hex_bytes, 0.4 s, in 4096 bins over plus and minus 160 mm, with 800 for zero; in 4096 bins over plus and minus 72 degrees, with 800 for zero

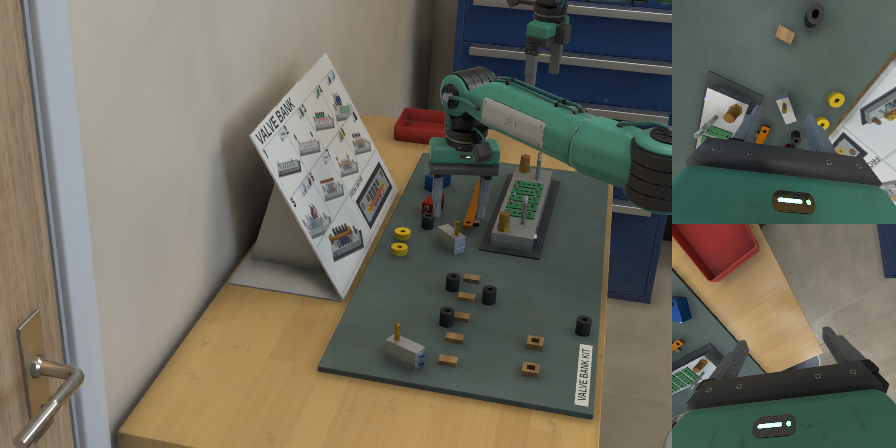R 451 686 2039, 0 100 0, 57 0 82, 110. L 223 749 1519, 0 100 1, -100 0 1, 63. Base. Camera 837, 1 46 89, 100 -2 0

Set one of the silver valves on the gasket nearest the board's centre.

80080080080080080000080B80393E8027FF801D71800800800
